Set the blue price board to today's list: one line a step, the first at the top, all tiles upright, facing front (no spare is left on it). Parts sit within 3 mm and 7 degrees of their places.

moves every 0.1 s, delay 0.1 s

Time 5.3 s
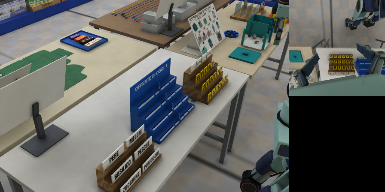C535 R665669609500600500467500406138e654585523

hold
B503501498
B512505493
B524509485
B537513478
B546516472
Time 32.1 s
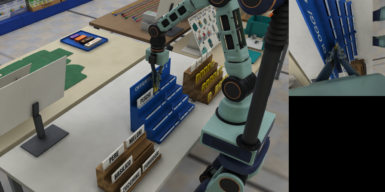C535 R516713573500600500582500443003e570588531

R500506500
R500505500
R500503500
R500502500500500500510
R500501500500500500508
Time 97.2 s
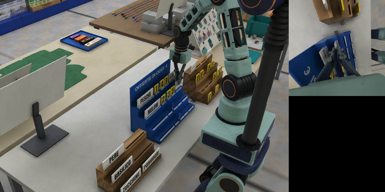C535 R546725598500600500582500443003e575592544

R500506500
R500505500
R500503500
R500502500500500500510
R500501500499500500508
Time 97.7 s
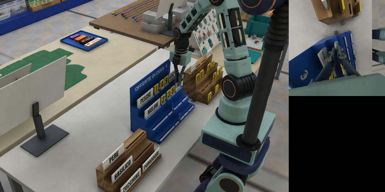C535 R546727598500600500582500443003e575592546

hold
hold
hold
hold
R500487500
R499476498
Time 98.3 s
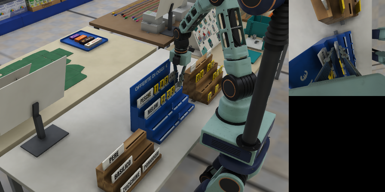C535 R546725599500600499582499443014e575592545

R496475491
R492480483
R488486474
R485490468
R483493463
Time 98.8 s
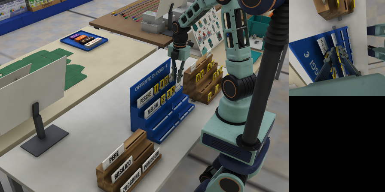C535 R541715588500600500582500443014e578587534

R481495458500500500505
R480498455
R479500452
R479502450
R480503449499500500500
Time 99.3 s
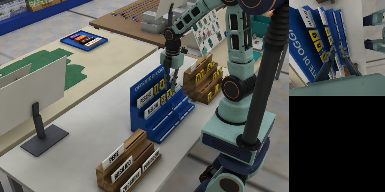C535 R530714563500600501582500443019e580584522

R480504448
R481505448
R482507448
R482508448
R482509447
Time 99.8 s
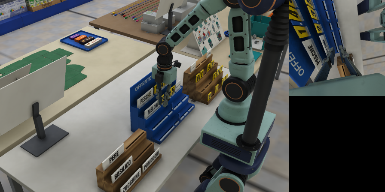C535 R521717538501600501582500443019e579583517

R483510447
R484510449
R483511449
R483511449
R483511449
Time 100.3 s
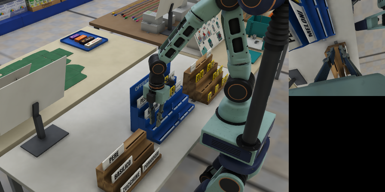C535 R512723509501600501582500443019e570585514

R482512449
R481513449
R480514449
R480515452
R480515455
